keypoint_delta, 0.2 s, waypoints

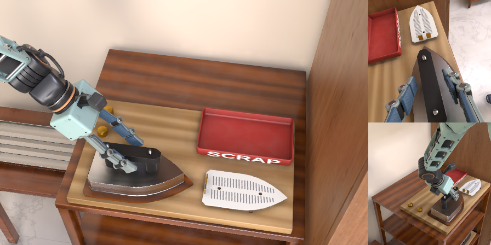R -109 872 604, 61 79 -9, -15 0 -99, 54. Base. Camera 1751, 0 79 62, 100 -1 0

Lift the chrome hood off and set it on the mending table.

R500500499493500461505500540 B500500500
